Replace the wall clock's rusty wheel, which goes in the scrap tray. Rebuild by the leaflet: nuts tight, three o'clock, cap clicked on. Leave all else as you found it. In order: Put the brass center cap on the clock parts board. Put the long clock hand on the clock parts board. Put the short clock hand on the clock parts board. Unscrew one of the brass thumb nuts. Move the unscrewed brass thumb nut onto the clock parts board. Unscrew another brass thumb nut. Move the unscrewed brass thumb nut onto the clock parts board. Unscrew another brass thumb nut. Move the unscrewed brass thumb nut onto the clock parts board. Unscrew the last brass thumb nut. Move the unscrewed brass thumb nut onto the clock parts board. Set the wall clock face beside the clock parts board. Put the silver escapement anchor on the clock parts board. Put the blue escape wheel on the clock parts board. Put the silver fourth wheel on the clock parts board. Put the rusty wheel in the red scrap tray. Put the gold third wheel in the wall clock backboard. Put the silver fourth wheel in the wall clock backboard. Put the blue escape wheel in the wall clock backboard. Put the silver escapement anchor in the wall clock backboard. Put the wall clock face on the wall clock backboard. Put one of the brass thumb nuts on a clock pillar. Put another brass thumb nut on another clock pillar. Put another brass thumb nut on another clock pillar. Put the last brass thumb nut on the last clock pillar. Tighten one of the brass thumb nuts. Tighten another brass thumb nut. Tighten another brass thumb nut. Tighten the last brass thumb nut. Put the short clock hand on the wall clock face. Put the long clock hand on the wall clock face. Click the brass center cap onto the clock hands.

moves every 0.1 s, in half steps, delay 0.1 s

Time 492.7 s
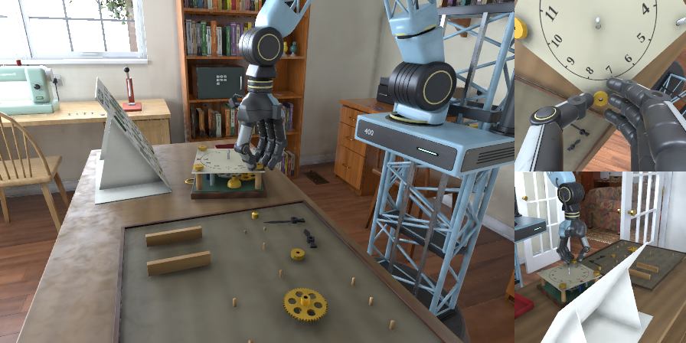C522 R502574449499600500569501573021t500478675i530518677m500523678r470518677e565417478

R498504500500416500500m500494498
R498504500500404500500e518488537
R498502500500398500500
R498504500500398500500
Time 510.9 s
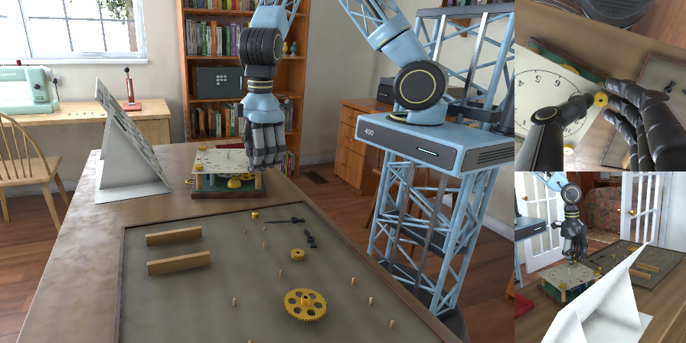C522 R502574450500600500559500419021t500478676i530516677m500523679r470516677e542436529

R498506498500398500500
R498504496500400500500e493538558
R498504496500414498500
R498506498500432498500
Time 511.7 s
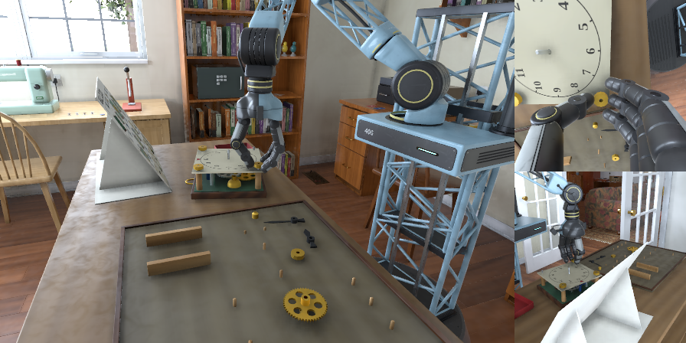C522 R502574450500600500600500502021t500478676i530516677m500523679r470516677e534452544

hold
R498498498
R498490498i500499499m500492497r500499499
R498482498t500508498m500491497
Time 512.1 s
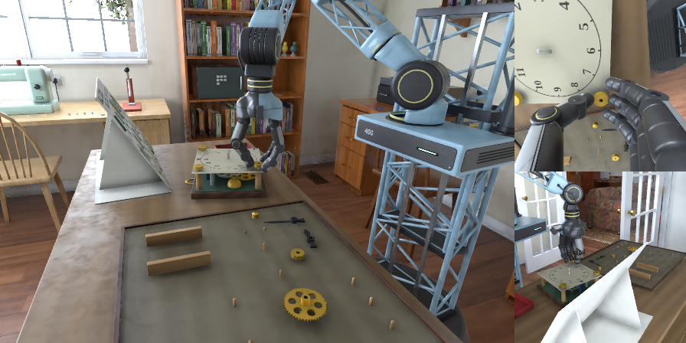C522 R502573449500600500600500502021t500478675i530516677m500523679r470516677e534451544

R498480498
R498480498
R498482498
R498488500
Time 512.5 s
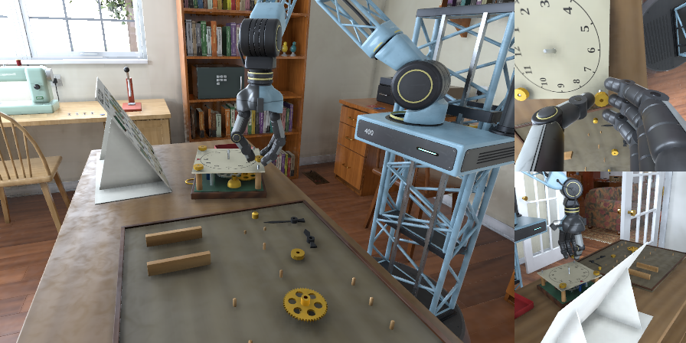C522 R502569449500600500600500502021t500479676i530515676m500524679r470515676e536449544

hold
hold
hold
R500488492500504500500e525484511
R505474482500512500500
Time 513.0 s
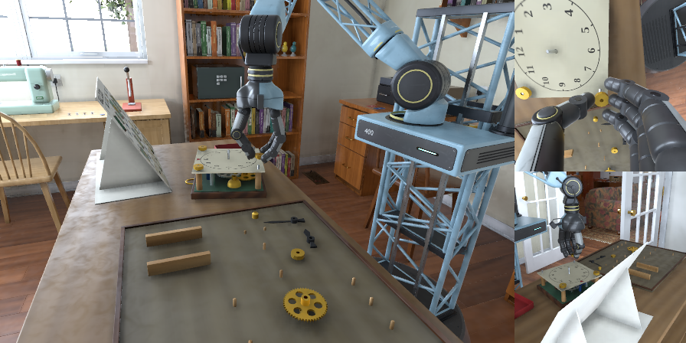C522 R502567450500600500600500501021t500479676i530515676m500524679r470515676e537449544

R521474455500530500500
R536486426498548500500
R545496404498562498500
R550500399498568498500
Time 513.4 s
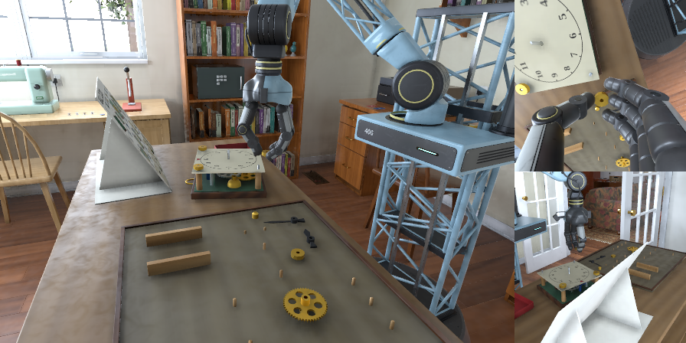C522 R507563439499600500597500477021t500479676i530515676m500524679r470515676e539443537

R550502397498570498500e529442406
R552502397496568500500e533446408
R550502401496566498500
R549502405496566498500
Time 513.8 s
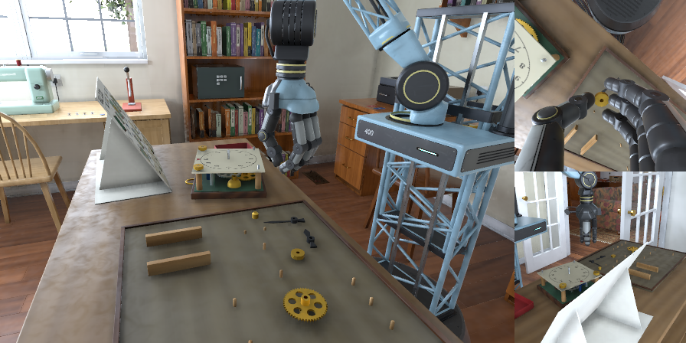C522 R518562419499600499575500434021t500479676i530515676m500524679r470515676e540434515

R547502405496564498500
R545502408496562498500
R543508414498558498500e528480433
R539518418498554498500t500506498m500489496e517488439
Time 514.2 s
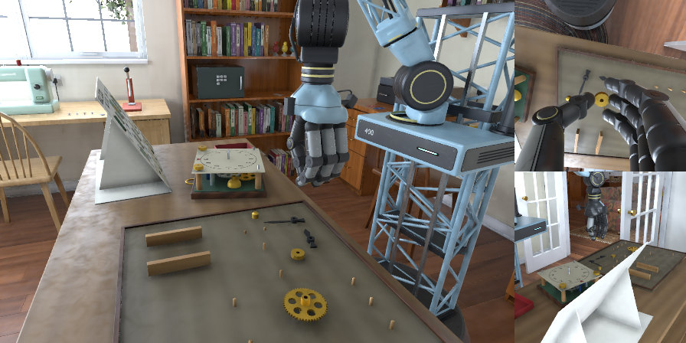C522 R528563401499600497540498408021t500479676i530515676m500524679r470515676e544428495

R536530424496550498500e518492435
R532550434496544498500e516494429
R527572443496538498500e506504428
R516590463498526498500e496514436
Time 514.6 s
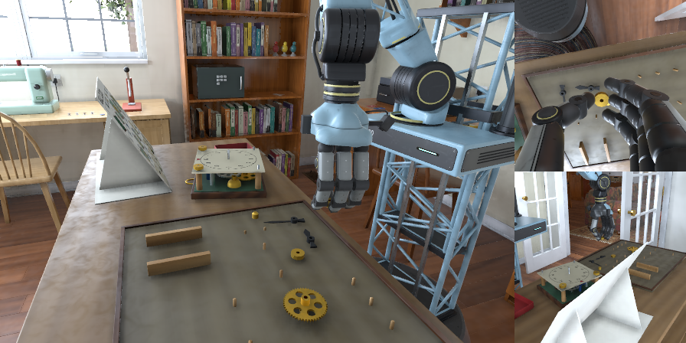C522 R536570386500600496507496400021t500479676i530515676m500524678r470515676e542430479

R509594480498514500500e491518445
R502580494e494514464
R500558498e501504478
R498538500
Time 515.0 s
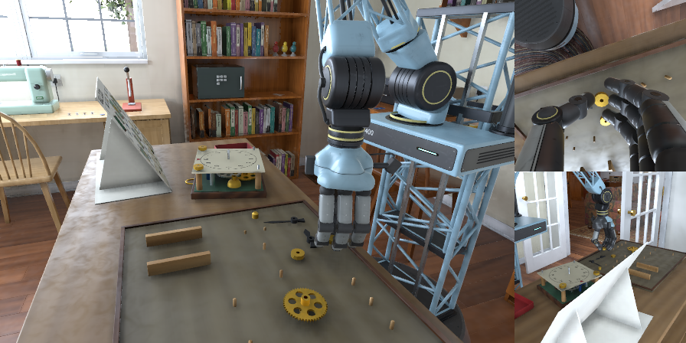C522 R538586382500600496497496400021t500479676i530515676m500524678r470515676e536437466

R498528500t500505498m500491497
R498518500t500502499m500497499
Rt500499500m500501500
Ri500501500r500501500
